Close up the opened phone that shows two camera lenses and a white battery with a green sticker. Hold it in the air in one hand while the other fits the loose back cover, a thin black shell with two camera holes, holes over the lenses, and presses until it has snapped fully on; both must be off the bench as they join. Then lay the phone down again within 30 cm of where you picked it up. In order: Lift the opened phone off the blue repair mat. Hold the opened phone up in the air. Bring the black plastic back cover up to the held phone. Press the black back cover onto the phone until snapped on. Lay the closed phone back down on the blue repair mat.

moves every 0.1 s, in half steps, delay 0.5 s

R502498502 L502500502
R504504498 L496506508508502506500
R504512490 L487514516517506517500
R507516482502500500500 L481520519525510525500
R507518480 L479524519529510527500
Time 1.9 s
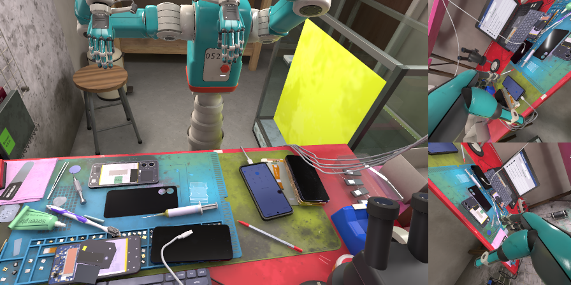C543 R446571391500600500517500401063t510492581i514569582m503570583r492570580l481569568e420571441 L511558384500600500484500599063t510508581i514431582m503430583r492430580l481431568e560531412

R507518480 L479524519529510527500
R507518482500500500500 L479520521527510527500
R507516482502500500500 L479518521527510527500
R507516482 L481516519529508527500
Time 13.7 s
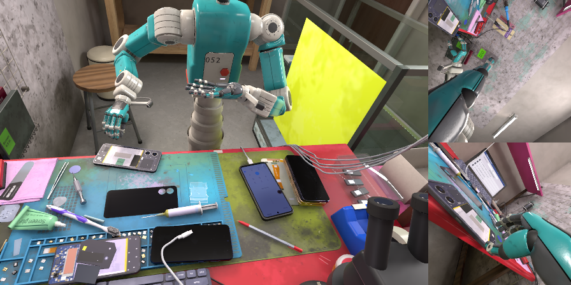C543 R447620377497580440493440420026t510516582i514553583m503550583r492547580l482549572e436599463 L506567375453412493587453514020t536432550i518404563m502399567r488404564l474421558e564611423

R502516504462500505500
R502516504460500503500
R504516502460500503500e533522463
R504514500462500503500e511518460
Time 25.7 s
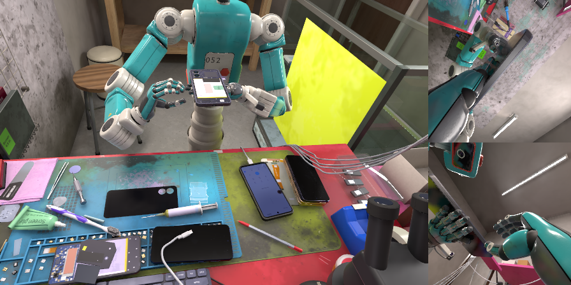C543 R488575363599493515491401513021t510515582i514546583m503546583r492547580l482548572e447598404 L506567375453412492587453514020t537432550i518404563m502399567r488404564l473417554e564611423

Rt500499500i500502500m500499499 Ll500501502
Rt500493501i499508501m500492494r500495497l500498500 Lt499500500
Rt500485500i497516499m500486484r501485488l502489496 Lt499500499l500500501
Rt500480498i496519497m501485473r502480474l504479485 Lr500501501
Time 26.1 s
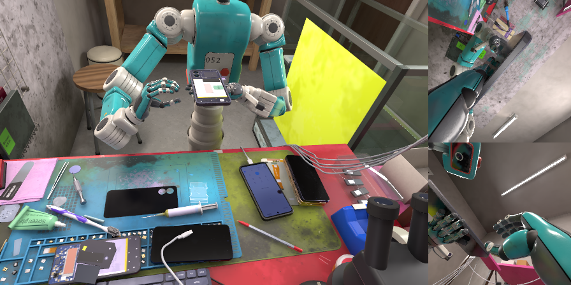C543 R487574363599493515491401513021t510515582i514546583m503546583r492547580l482548572e447597404 L507567375453412492587453514020t537432549i518404563m502399567r488403563l473417554e564611423

Rt500484497i497515497m501492475r501487470l504481474 Lt499500500
Rr501496480l501490474 Lt500501500
Rm500499494r500500492l501498485 Lt501500500l500501501
Rm500500498 Lt500500501
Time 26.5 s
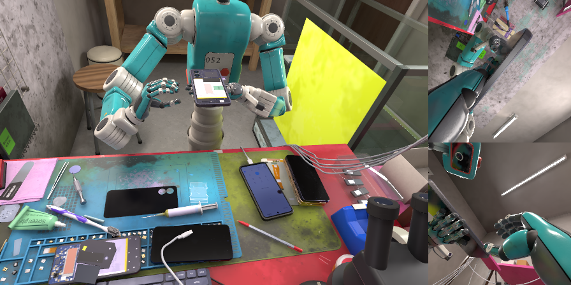C543 R487574363599493515491401513025t510511583i514552583m503540578r492543578l482546572e447598404 L506567375453412492587453514020t537431549i518404563m502399567r488404564l473418555e564611423

Rt500499500r500500497l500501497 Ll501502502
R496500504502504502500t500502498i500495497 Ll501502503
R482504501508516508500t500510493i500488492
R468508501514528514500t500511493i500489493 Ll500502502
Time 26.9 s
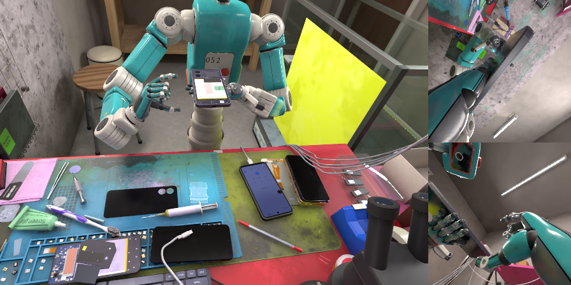C543 R487574363599493515491401513046t510493580i510569580m504529551r493526547l486525544e447598404 L506567375453412492587453514020t536432548i518404563m502399567r488404564l473417554e564611423

R462510501515532517500t500510494i500490495 Ll501503503
R466510501515532517500t500510498i500490499
R474512499515532517500t501510499i501488500 Ll500501500
R478514497515532517500t501511499i501494500e471494535 Ll500500499
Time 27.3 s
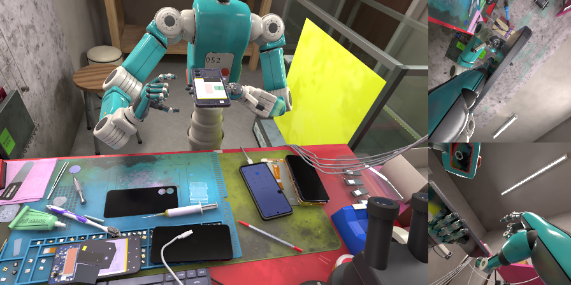C543 R486575363599494513493401512043t510494579i510565579m504529549r493526544l486526539e446598404 L507567375453412492587453514020t536431549i518404563m502399567r488404564l474418556e564611423

R482516495515532517500t501508500i501495500
R486516496515532517500t500501500i500498499 Ll500499499
R488516496515532517500t500501499i502490497m500500499r500500499l500500499 Ll500499499
R490516496517530517500t500501500i500499500l501500500
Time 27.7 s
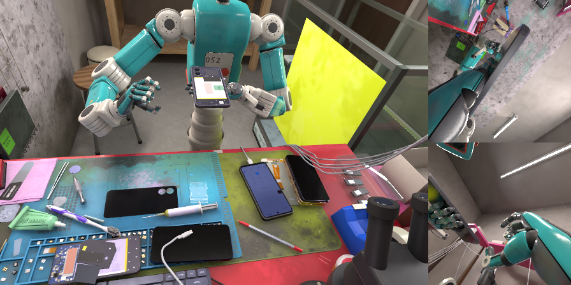C543 R479578362599506490506400501021t510509572i510551573m504529549r493526544l486526539e437596413 L506567375453412493587453514020t536431549i518404563m502399567r488404564l474421558e564611423

R490518496517530517500t500503499i500497499
R492518496515532517500t500500501i499504502l500500501
R494518496515532519500t500501500m500500501
R494518496515532519500
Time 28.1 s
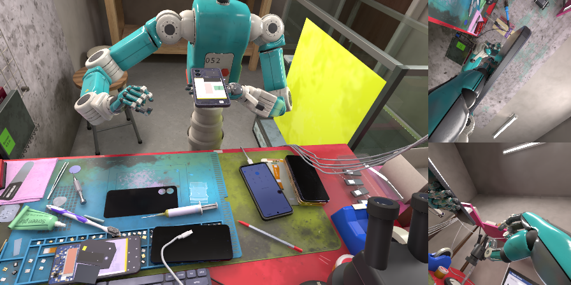C543 R475582359593520469517402486010t511516572i511544572m504529549r493526544l486526539e430594421 L506567375453412493587453514020t536431549i518404563m502399567r488404564l474419556e564611423

R494518496515532517500
R494518494515532517500 Lt501500500l500500501
R496518494515532517500
R496518494517530517500 Ll500502503
